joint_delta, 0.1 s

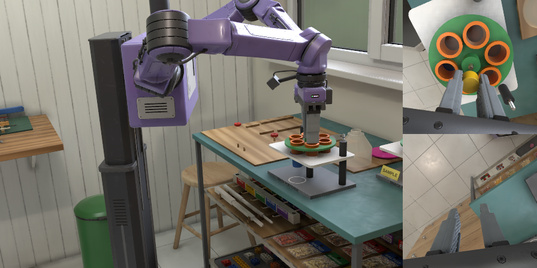R joints 156 62 23 111 -39 -93 54, 455 -355 266, 0 -1 -100, -6 100 0, 32. L joints 123 1 50 85 -28 -71 -10, 492 -23 196, 0 0 -100, 100 0 0, 24. Torso joints 724. Base. Camera 324 -1486 634, -11 95 -30, 99 10 -7

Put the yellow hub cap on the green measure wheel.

R500500500500500500501500 L501510495513492509497476 B500500500
